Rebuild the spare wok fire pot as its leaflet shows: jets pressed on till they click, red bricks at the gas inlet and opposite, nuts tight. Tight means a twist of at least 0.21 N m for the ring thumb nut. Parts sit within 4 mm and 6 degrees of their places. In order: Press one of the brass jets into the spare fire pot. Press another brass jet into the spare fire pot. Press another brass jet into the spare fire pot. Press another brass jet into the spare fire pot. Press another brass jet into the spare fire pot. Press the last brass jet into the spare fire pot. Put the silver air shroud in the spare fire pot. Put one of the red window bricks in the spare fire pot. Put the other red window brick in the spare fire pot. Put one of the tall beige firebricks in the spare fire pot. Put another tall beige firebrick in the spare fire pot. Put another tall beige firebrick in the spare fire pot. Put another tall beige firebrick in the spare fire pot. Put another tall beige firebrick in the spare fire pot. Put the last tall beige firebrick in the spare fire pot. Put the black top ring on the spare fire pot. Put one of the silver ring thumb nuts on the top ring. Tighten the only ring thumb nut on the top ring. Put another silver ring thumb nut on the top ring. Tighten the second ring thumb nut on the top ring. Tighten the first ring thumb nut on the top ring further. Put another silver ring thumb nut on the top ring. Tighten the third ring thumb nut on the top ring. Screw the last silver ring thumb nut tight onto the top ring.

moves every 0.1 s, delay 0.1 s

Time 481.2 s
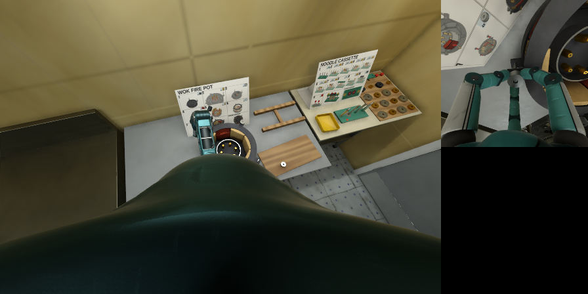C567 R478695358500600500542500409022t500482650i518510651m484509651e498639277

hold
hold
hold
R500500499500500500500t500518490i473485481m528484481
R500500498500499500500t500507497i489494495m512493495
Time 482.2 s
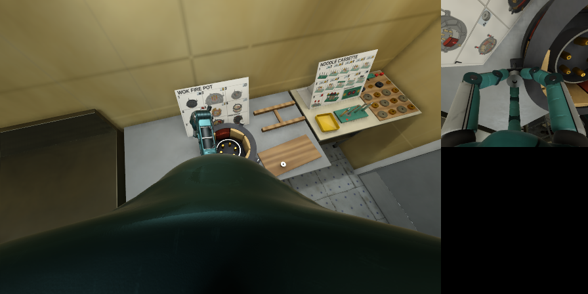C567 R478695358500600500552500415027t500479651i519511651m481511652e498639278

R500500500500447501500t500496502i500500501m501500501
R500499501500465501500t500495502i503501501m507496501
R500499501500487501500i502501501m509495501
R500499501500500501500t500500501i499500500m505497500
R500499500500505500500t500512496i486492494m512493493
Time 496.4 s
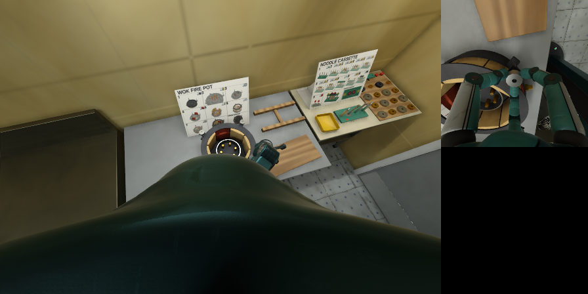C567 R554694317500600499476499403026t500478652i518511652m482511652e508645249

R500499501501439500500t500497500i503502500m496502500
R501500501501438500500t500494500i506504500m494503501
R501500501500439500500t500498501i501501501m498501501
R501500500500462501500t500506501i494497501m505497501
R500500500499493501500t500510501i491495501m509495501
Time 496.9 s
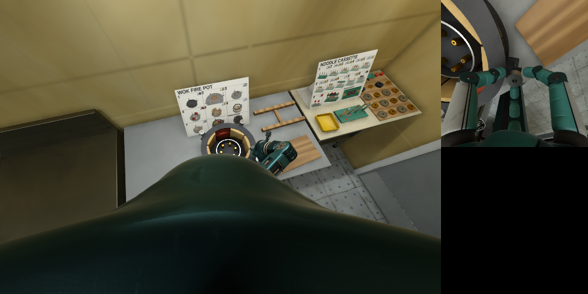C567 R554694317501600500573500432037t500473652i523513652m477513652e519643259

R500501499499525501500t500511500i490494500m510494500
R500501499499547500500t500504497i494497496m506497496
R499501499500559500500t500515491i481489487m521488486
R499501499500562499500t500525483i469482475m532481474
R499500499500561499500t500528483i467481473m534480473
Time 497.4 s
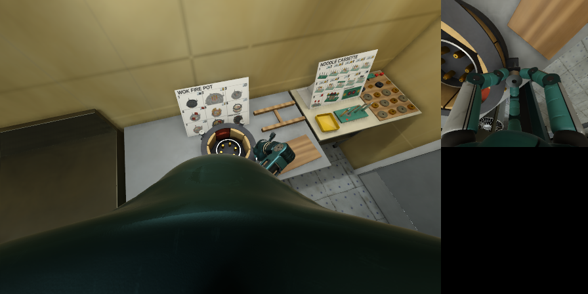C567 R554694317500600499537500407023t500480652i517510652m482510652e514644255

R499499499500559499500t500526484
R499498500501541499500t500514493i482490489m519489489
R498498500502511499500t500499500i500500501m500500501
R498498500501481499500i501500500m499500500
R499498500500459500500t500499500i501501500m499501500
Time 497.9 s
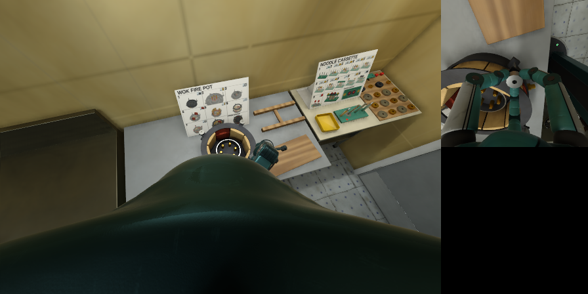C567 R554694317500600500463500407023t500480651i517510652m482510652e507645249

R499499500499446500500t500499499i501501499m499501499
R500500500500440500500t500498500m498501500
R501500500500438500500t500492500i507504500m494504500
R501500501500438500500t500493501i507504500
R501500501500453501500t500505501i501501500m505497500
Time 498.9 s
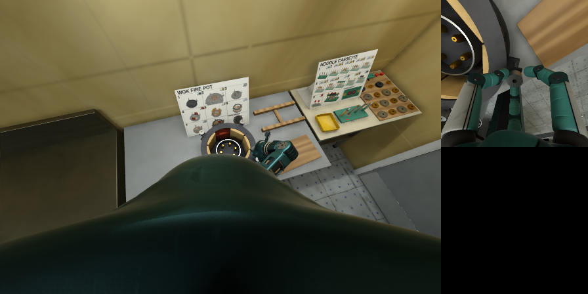C567 R554694317500600500562500421029t500480653i524514652m482511654e517643258

R502500501500561499500t500528483i470482479m530482476
R502499500500558499500
R502499500501548499500t500518491i480488488m520488487
R502498500501520499500t500504498i495497498m505497498
R502498499500490499500t500499500i501500500m499500500
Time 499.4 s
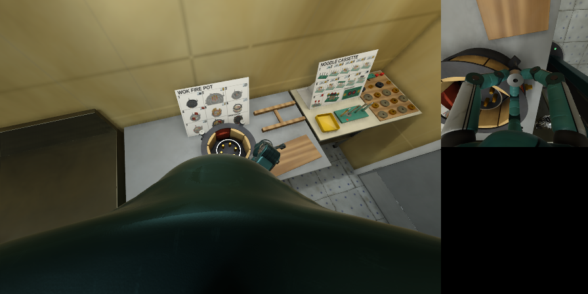C567 R554694317499600499472499404021t500481651i519511650m485508650e508645249

R502498499499464500500t500498500
R502499499499448500500t500498500i501501500m499500499
R501500499500440500500t500498500i502501500m499500499
R501500500501438500500t500494500i505503501m495503500
R501500501501437501500t500493500i506503501m492505501
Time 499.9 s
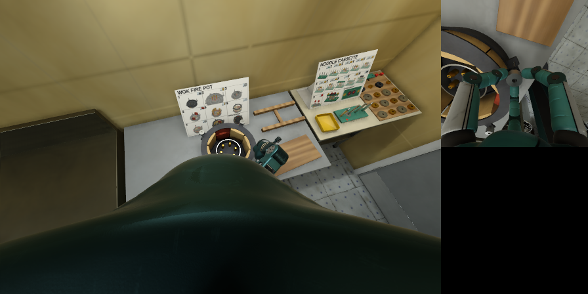C567 R554694317501600499523499403028t500477652i521512650m482510651e512645253

R500499501500444501500t500497501i500500502m499500502
R499500501500472501500t500498501i494496502m508496501
R499500500500504501500t500498501i492495501
R499501499500534501500i490494500m509495500
R499500500500552500500t500507498i493496496m508495496
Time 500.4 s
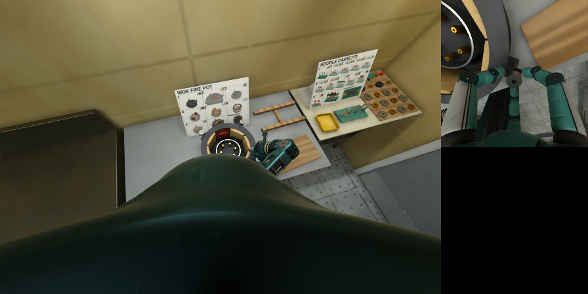C567 R554694317500600500576500436032t500471652i520511653m482511653e520643260

R498500500500561500500t500520492i481489487m522487485
R498500502501561500500t500529486i471483476m532481474
R499499503501559499500t500526486i469482475m533481472
R500498503501554499500t500520490i475486482m527484480
R500498503502529499500t500508497i490494495m511494494
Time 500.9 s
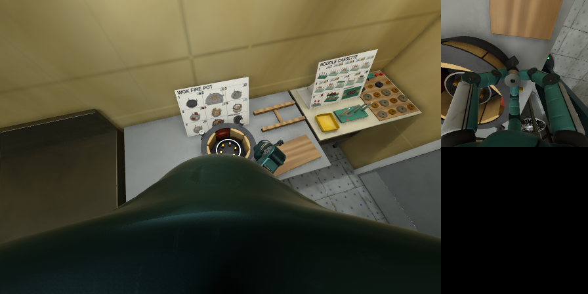C567 R554695316499600499486499401021t500478650i515508650m485509651e509645250

R501497503501499499500t500499500i501500500m499500500
R501498503500471500500t500498500i501501500m499501500
R501498503500452500500t500498500i501501500m499501500
R501499502500442500500t500497500i501500500m499501500
R501499502501438500500t500495500i503502499m496503500
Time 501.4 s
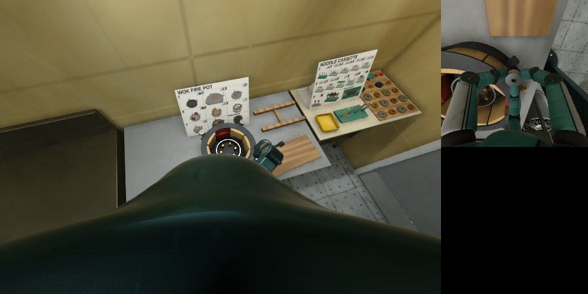C567 R554694317500600499496499400027t500475651i518511652m483510652e509645251

R500500501501437500500t500496501i506504500m491505500
R501500501500439501500t500498502i501501501m498501500
R500499501500463501500t500505501i494496501m499501500
R500499501500495501500t500510501i491495501m499500500
R499501499500527501500t500512500i491495500
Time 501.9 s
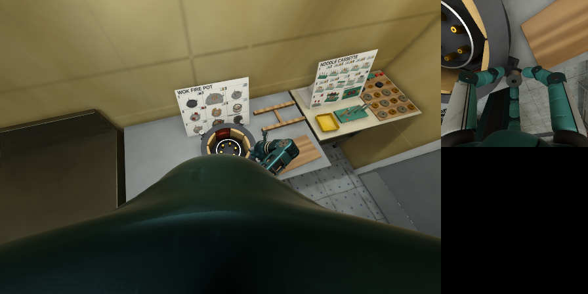C567 R554694317501600500580499440035t500472652i521512652m478513652e520642261

R499501499500548500500t500511500i500500499
R498501498500559500500t500503497i492495495m509495497
R498501498500562500500t500513491i477487485m523486488
R499501497500561500500t500522485i465480473m533481478
R498500498500558500500t500525484i464479470m532482477
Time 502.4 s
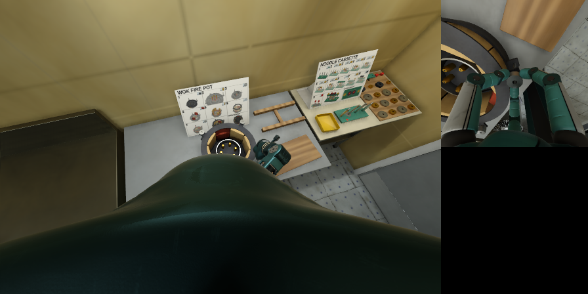C567 R555694317500600499514499401023t500481651i517510652m481511651e512645252

R498499499501542500500t500524485i465480471
R497498500501521499500t500523486i465480472
Rm532482477
Rm532482477
hold
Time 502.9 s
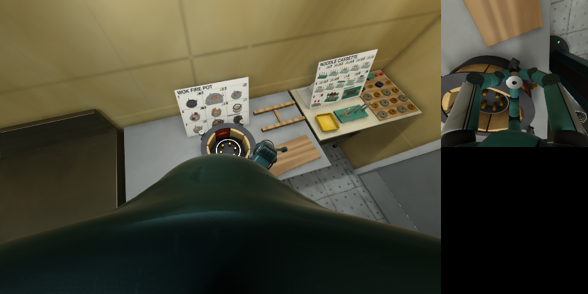C567 R554694317500600500455500411021t500482650i515509652m481511650e507645249

hold
R497498500500492500500t500516491i474485482m524487486
R497498500500481500500t500505498i492495496m508496497
R497498500500465501500t500499500i501500500m499500500
R498498499500450501500t500499500
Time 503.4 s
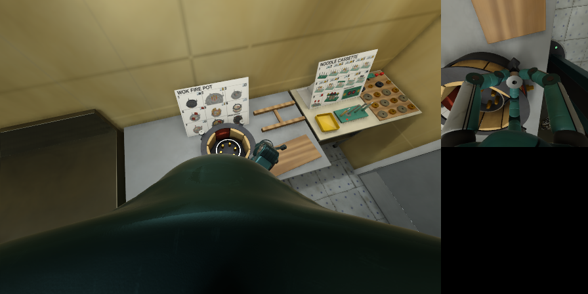C567 R554694317500600500466500406022t500482651i516509652m481511651e507645249

R498499499500441500500t500499500i500500499m498501500
R499500500500438500500t500499499i501500499m498501500
R500500500500438501500t500496499i506504499m494503500
R501499501500442501500t500497501i501501500m499501502
R500499501500468501500t500496502i501501501m505497502
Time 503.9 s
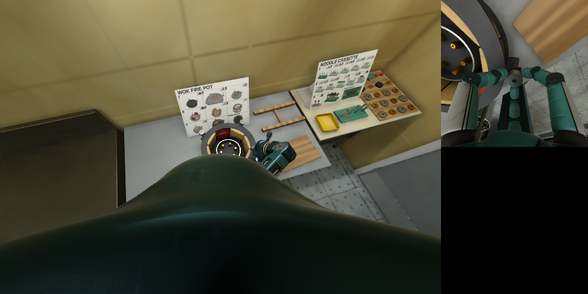C567 R554694317501600500569500428033t500476651i521512652m477513651e517644258

R500500501500500501500t500497501i501501501m508495501
R500500499500531500500m510494500
R500499499500550500500t500511496i487493494m511494494
R499500500500560500500t500523490i473484484m524486483
R499500502500562500500t500530484i465480474m532481472
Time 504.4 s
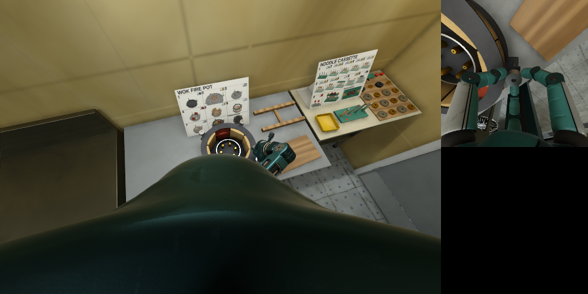C567 R554694317499600499544500410024t500478651i517510651m484509652e516644257

R500499502500560499500i469482477m531482474
R500499502501557499500t500524487i472484480m528484478
R501498502501535498500t500511495i487492493m514492492
R501498502501505499500t500499500i500500501m500500501
R501499502500476499500t500499500i501501500m499501500
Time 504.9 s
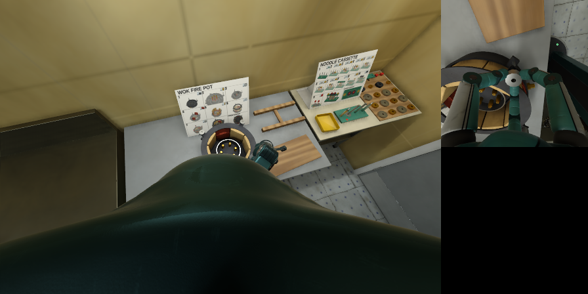C567 R554694316499600500462499408022t500479650i516509650m485509651e507645249

R501499501500455500500t500498500i501501499m499501499
R501500501500444500500t500498500i501501499m499501499
R501500502501439500500t500497500i502501500m497502500
R501500501500438500500t500495501i505503501m492505501
R501499500500438501500t500497502i504502502m494504501
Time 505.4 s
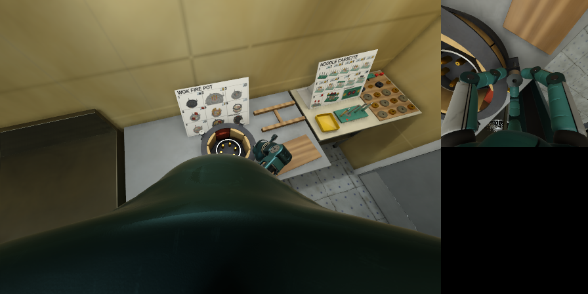C567 R554694317501600500545500411031t500474651i520512651m481511652e513644254

R500499500500458501500t500504502i497498502m498501501
R500500500500490501500t500511501i491495501m499500500
R499500500499522501500t500513500i490494500
R499500499499545500500t500504498i495497498m507496498
R499500498500557500500t500512492i483490489m520488491
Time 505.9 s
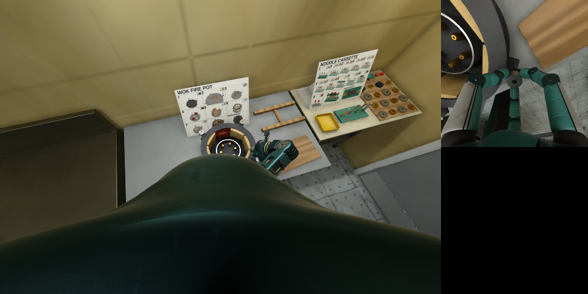C567 R554694317500600500566500425028t500481654i517510654m476514652e519643259

R499501497500562500500t500522486i471483478m531482481
R499500498500561500500t500527483i465480471m533481476
R498499498500559499500t500526484
R498499499501543499500t500515492i480488487m520489489
R498498500501515499500t500501500i498499500m502499500
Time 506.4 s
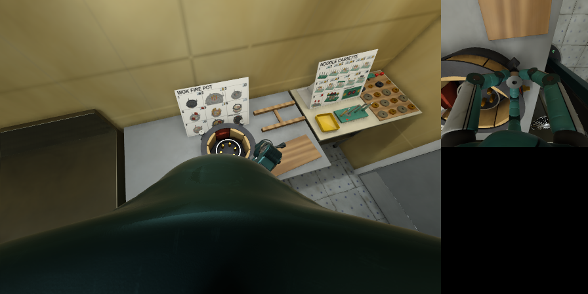C567 R554694317500600499468499405021t500482651i516509652m482511651e508645250

R498499499501485500500t500499500i501501500m499500500
R498499499500460500500t500498500i501501500m499501500
R498500499500446500500t500498499i501501499m498501499
R499500500500440500500i502501500m498501500
R501500500500439500500t500494500i507504500m494503501
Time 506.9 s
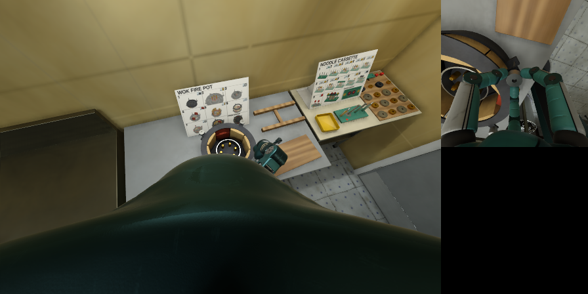C567 R554694317500600500518500402028t500478651i519511652m480512651e510645252

R501499501500438500500t500492501i508505500
R501499501500450501500t500502501i501500500m502499501
R501499501500481501500t500510501i501500500m509495501
R500500500500513500500t500511500
R500500499499540500500t500505500i499500500m507496500
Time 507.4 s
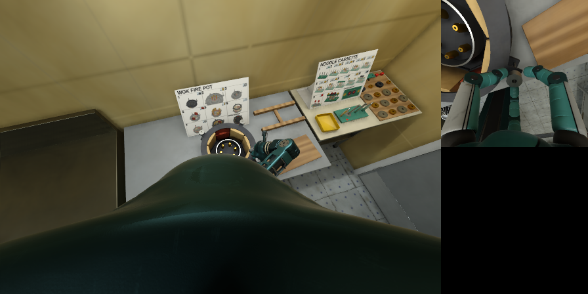C567 R554694317500600500579500438031t500479653i524514652m480511653e520642260

R500500499499555500500t500508496i487492495m510494494
R501501500500561500500t500519489i473485486m522487484
R502501500500562499500t500529481i466480476m531482474
R502500500500560499500i468481477m529483476
R502499499501551498500t500520489i477486486m521487485
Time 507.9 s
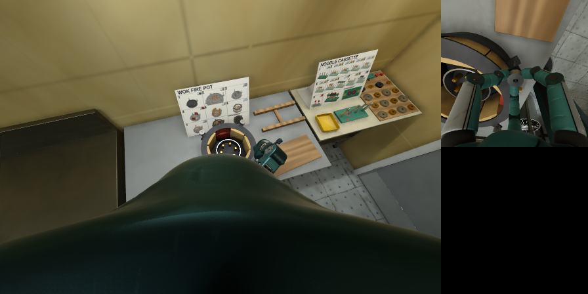C567 R554694317499600499503499400022t500481652i519511651m485508651e511645252

R502498499501524498500t500505498i493496497m506496497
R502499498501493499500t500498501i500500501m499500501
R502499498500466500500t500498500i501501500m499501500
R502500498499449500500t500498500i502501500m499501500
R502500500500441499500t500499500m499501500
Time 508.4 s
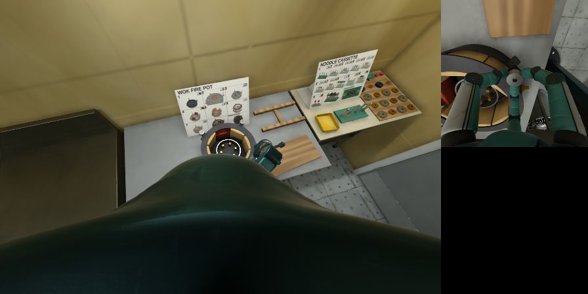C567 R554694317499600500491500400027t500478652i520512651m483510652e509645250

R501500501501439500500t500493500i506503500m494504500
R501500501500437500500t500492500i505503501m492505500
R501499501500442501500t500503500i499500501m501499501
R500499501500470501500t500512500i492496501m509495501
R500499500500502501500i491495500
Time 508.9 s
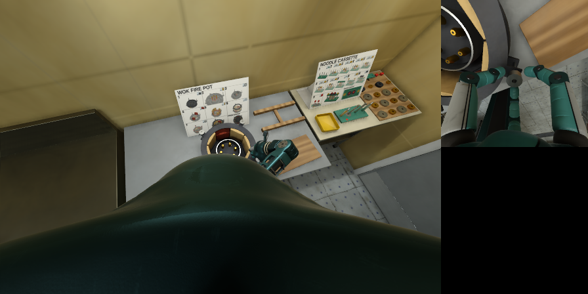C567 R554694317500600500580500440035t500475652i524514652m478512653e520643260

R499500499500532500500t500505500i490494500m502499500
R500500499500551500500t500506497i494497497m509495495
R499501500500560500500t500518490i482489488m524486485
R499501500500562500500t500529482i470483476m534480473
R500500500500560499500t500530481i468481474m536479471
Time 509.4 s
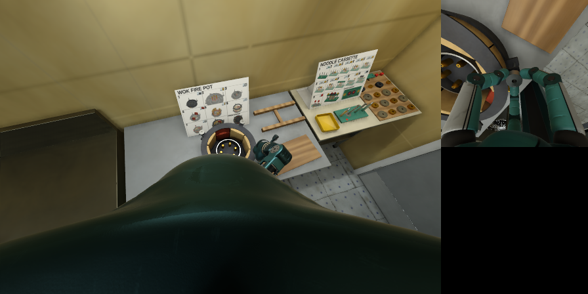C567 R554694317500600499520499402022t500480652i517510652m483510652e513644254

R500499500500556499500i469482475
R500499501501538499500i469482476
R500499501501517499500m535479472
hold
Rt500528483i470483478m533480474
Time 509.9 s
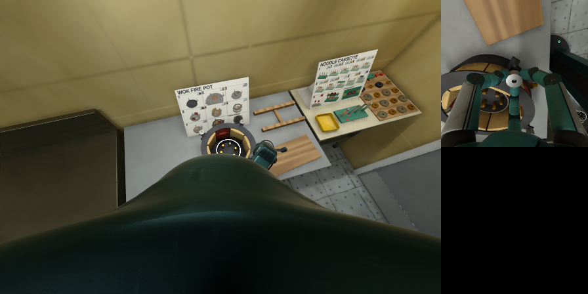C567 R554695317500600500455500411021t500481652i517510651m484509652e507645249

Rt500523488i477486485m527483481
Rt500524486i475485483m529482479
R500499501500499500500t500522488i477486485m527483482
R500499501500493500500t500510496i490494495m512493494
R500499501500485500500t500499500i499500500m500500501
R500499500500469500500i501500500m499500500
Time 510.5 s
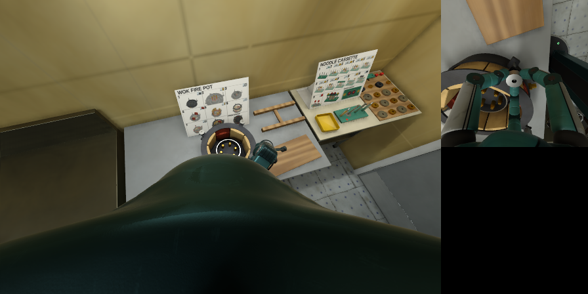C567 R554694317500600500461500408023t500480652i517510652m483510652e507645249

R500500500500454500500t500499499i501500499m499501499
R500500500500443500500t500499499i501501499m499501499
R501500500500439500500t500497500i503502500m496502500
R501500500500438500500t500492500i507504500m492504500
R501500500500440501500t500499500i502501501m499500500
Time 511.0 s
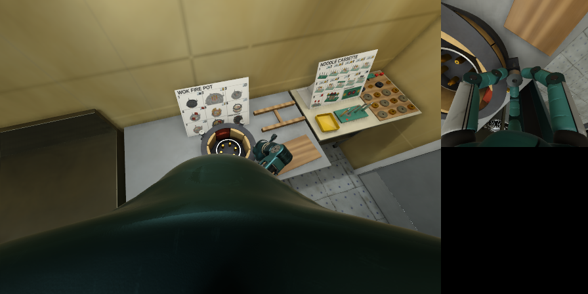C567 R554694317501600500538500407029t500477652i520512651m481511652e514644254

R500500500500461501500t500508500i494497501m508495500
R500500500499493501500t500511500i491495501m510494500
R499500499499525500500t500511500i490494500m506496500
R500500499499547500500t500506496i492495495m510494494
R500501499500559500500t500516490i480489486m524486484
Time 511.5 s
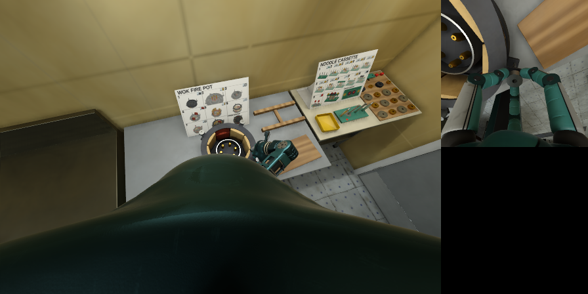C567 R554694317500600500565500424024t500480654i518510654m482511654e519643259

R500501499500562500500t500526483i469482475m534481473
R500499499500560499500t500528483i467481474m535480471
R499499499500558499500
R499499500501541499500t500514493i482490489m520489488
R499498500501512499500t500499500i500500501m500500501
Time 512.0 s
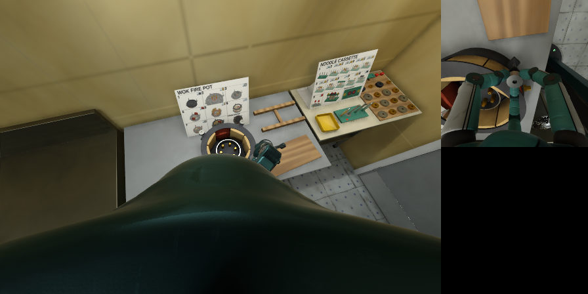C567 R554695317499600499467499406021t500481651i517510651m483510652e508645250

R499499499500481499500i501500500m499500500
R499499499500458500500t500499500i501501500m499501500
R500500499500445500500t500499499i501501499m499501499
R501500500500440500500t500498499i502501499m498501499
R501500501500439500500t500492500i506504500m493504500
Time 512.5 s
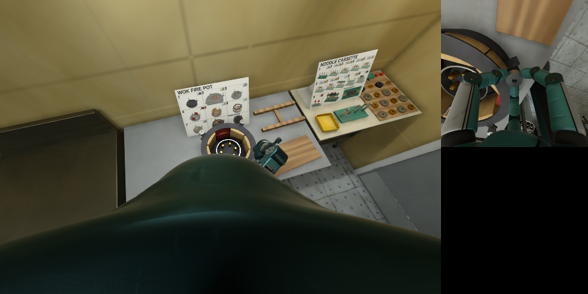C567 R554694317500600499521499402028t500478651i519511652m481511652e511645252

R501500501500439500500t500492501i507504500
R500499501500453501500t500503501i502501501m505497500
R500499500500483501500t500510501i501501501m510494500
R500500500500516501500t500511501i501501501m511494500
R500500499500542500500t500506500i499499500m501499499
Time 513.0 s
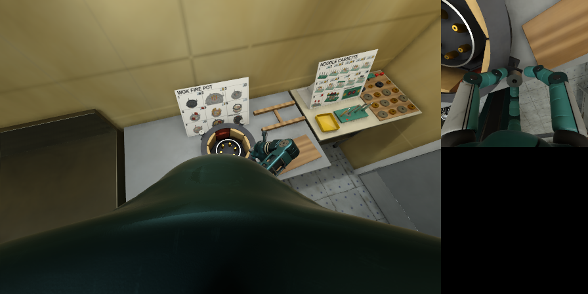C567 R554694317500600500578500438031t500478653i525514653m481511653e520642260

R500500500500556500500t500507495i485492494m514492492
R500501500499562500500t500519488i472484484m527484481
R502501501500561499500t500527482i466480476m533481473
R502500500500558499500i470482478m531482475
R502499500501548498500t500517491i479488488m521488486
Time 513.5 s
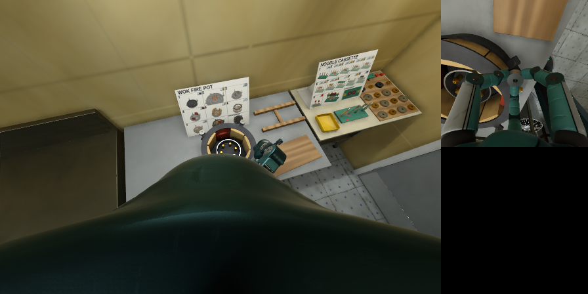C567 R554695317499600499490499400021t500481651i519511650m486508650e511645251

R502498500501520498500t500504499i495497498m505497498
R502498499500490499500t500498500i501500500m499500500
R502499499500464500500t500498500i501501500m499501500
R502500499500448500500t500498500i501501500m499501500
R502500499500440500500t500498500i502501500m499501500
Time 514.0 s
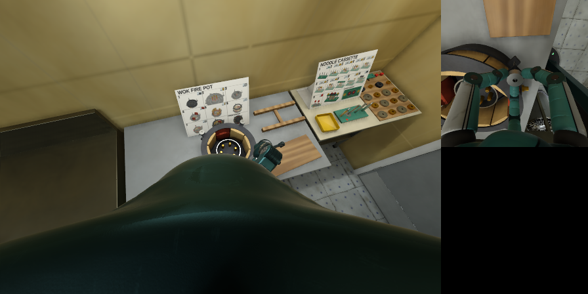C567 R554694317500600500492500400027t500478651i520512651m482510652e509645250

R501500500500437500500t500494501i505503501m494504500
R500500501500437500500t500493500i505503501m492505500
R500499501500444501500t500498501i500500502m501499501
R499499501500472502500t500499501i493496502m508495501
R499499500500504501500t500499501i491495501
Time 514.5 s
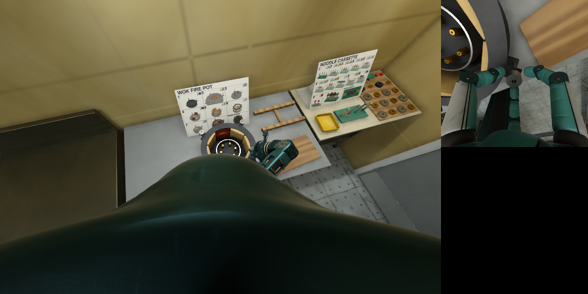C567 R554694317501600500580499440037t500472652i524514652m478513652e520643260

R499500499500535500500t500498500i489494500m505497500
R499500500500553500500t500509497i492496495m509495495
R498500500501560500500t500521491i481489486m523487485
R498500501501561500500t500529485i470483474m534481473
R499499502501559499500t500526485i469482474m534481472
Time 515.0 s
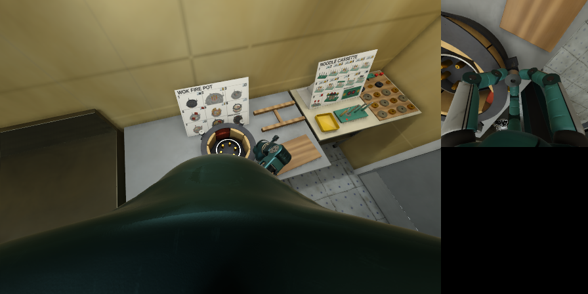C567 R554695317500600499518499402022t500478651i515509651m484509652e513645254

R499498503501554499500t500521490i475485482m528484480
R500498503501529499500t500508497i490494495m511494494
R501498503501499499500t500499500i501500500m499500500
R501499502500471500500t500498500i501501500m499501500
R501499502500452500500t500498500i501501500m499501500
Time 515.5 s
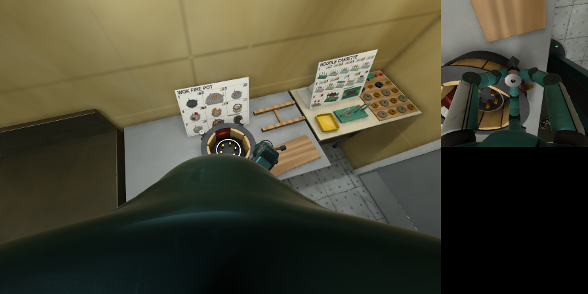C567 R554695317500600500470500405025t500477651i517510651m483510652e507645249

R501499502500442500500t500498500i501501500m499501500
R501499502501438500500t500495500i504502499m495503500
R500500501501437500500t500495501i507504500m491505500
R500500501500439501500t500498502i501500501m499500501
R500499501500463501500t500506501i493496501m508495500
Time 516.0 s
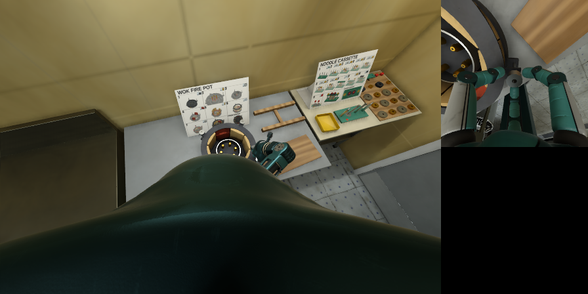C567 R554695317501600500566499425038t500471651i523513651m477513652e516644257

R500499501500495501500t500510501m510494500
R499500499500528501500t500512500i491495500
R499500499500549500500t500504500i498499499m504498498
R499500499500559500500t500509494i485492491m517490490
R499501499500561500500t500520488i472484480m530483479
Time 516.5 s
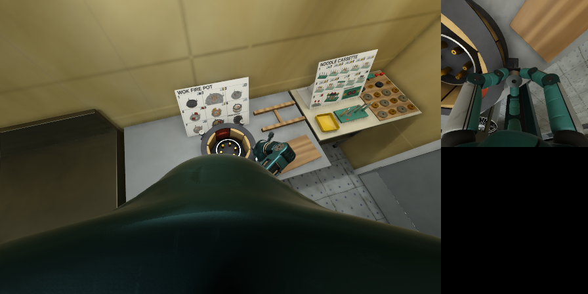C567 R554694317500600500545500411025t500479653i517510653m482511653e516644257

R499500499500560500500t500527482i464480470m537479470
R498499500500557500500t500526484i465480472
R498499500501542499500
R498498500501521499500i466481473
R499498501501506499500
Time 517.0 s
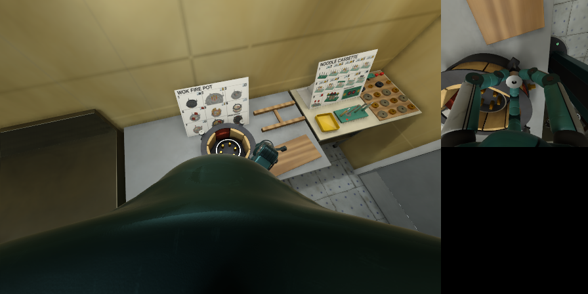C567 R554695317499600500457500410021t500481651i515509652m483510652e507645249

hold
hold
R499498501500492500500t500518491i474486483m528484482
R499498501500482500500t500505498i492495496m509495496
R498499500500465500500t500499500i501500500m499500500
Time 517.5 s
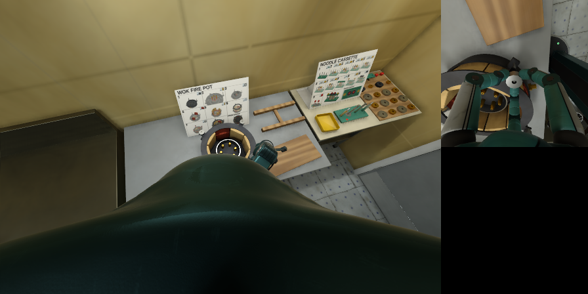C567 R554695317500600500458500409021t500481651i516509652m483510652e507645249

R498499500500450500500
R499500500500442500500t500499499i501500499m499501499
R500500500500439500500t500499499i501500499m498501500
R501500500500438500500t500494500i506503500m493504500
R501499501500441501500t500498501i501501500m501499500
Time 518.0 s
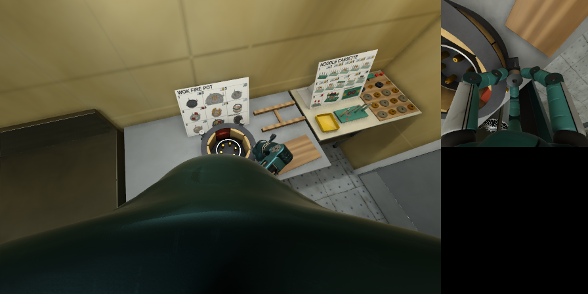C567 R554695317501600500551499414029t500477651i520512652m480511652e514644255

R500499501500468501500t500506501i501500500m507496500
R500500501500500501500t500509501i501500500m510494500
R500501499500531500500t500510501m500500499
R501500500500551499500t500506496i487493494m513493492
R501500500500560500500t500517489i473485485m526485482
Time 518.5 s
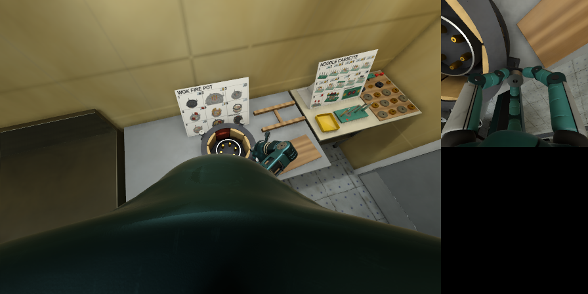C567 R554694317500600500562500421027t500481654i522513652m482510653e519643259

R502501500500562500500t500527481i466480475m534480473
R502500500500560499500t500526483i467481476m532481475
R502499499500557499500t500523486i470483480m529483479
R502499499501536499500t500510495i486492493m514492492
R501499499501506499500t500499500i500500501m500500501
